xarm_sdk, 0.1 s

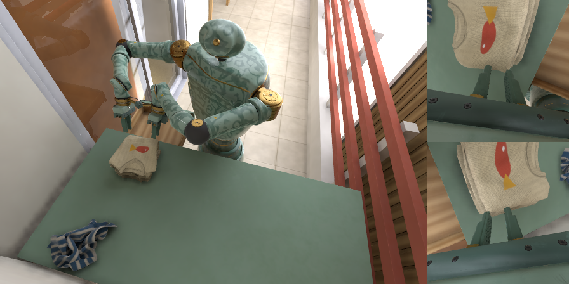R 466 -233 954, 34 30 -89, 78 43 45, 24. L 398 -114 952, 43 12 -90, -79 -43 -44, 25. Base. Camera 726 479 1811, -46 -35 -82, -66 75 5
right.set_servo_cartesian([465.8, -233.4, 954.1, 153.2, -5.1, 121.7])
right.set_gripper_position(184)
left.set_servo_cartesian([398.4, -113.8, 951.5, -154.0, -5.2, -63.9])
left.set_gripper_position(190)
base.move(0.0, 0.0, 0.0)

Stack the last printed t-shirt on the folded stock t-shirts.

right.set_servo_cartesian([469.4, -232.0, 960.8, 155.5, -5.0, 121.5])
right.set_gripper_position(269)
left.set_servo_cartesian([400.9, -111.7, 958.2, -155.6, -5.2, -63.2])
left.set_gripper_position(275)
base.move(0.0, 0.1, 0.0)
